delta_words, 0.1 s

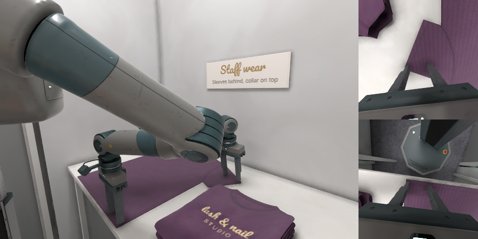R -235 433 581, 0 100 0, -66 0 75, 61. L 231 433 823, 12 99 10, -66 0 76, 59. Base. Camera 454, -1 18 98, 100 4 0

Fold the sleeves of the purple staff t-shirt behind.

R down 2 tipaway 0 L right 1 down 2 away 1 B500500500
